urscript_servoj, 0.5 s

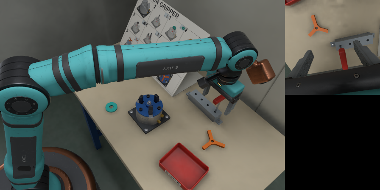R joints 14 13 81 0 86 -23, 768 -173 172, 0 0 -100, -17 99 0, 90. Camera 324 -507 840, 27 55 -79, 90 -44 0
servoj([0.2400, 0.2212, 1.4149, -0.0011, 1.5038, -0.4079])
rq_move(47)

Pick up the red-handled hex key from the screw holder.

servoj([0.1461, 0.2785, 1.3615, 0.0027, 1.5003, -0.3139])
